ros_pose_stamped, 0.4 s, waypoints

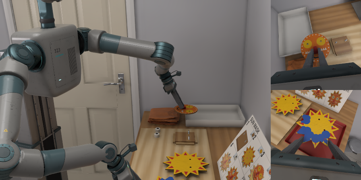R 580 -209 90, 43 33 -84, 60 -80 -1, 111. L 512 569 144, 44 8 -89, 19 -98 0, 19. Base. Camera 968 -1095 861, -39 86 -33, 92 40 -5
right_pose: {position: {x: 0.5801, y: -0.2086, z: 0.0904}, orientation: {x: -0.910, y: -0.302, z: -0.268, w: 0.092}}
right_gripper: {position: 0.1108}
left_pose: {position: {x: 0.5120, y: 0.5692, z: 0.1435}, orientation: {x: -0.968, y: -0.091, z: -0.232, w: 0.021}}
left_gripper: {position: 0.0186}
base: {forward: 0.0000, left: 0.0000, turn_left: 0.000}

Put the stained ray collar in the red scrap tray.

right_pose: {position: {x: 0.5801, y: -0.2238, z: 0.0684}, orientation: {x: -0.911, y: -0.297, z: -0.270, w: 0.091}}
right_gripper: {position: 0.1000}
left_pose: {position: {x: 0.5122, y: 0.5696, z: 0.1433}, orientation: {x: -0.968, y: -0.092, z: -0.232, w: 0.021}}
left_gripper: {position: 0.0121}
base: {forward: -0.0001, left: 0.0001, turn_left: 0.000}
